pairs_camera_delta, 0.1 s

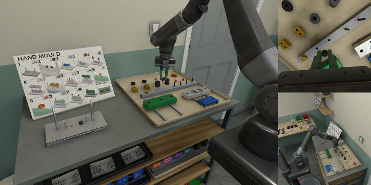R 140 -87 979, -3 88 48, 100 5 -4, 16. Base. Camera 499, 3 -88 -48

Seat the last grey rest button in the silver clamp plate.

position x=-41 y=+2 z=-37 rotation rx=-0.1 ry=+2.2 rz=+1.2 grip=-16 | base forward=+0 left=+0 turn_left=+0.0
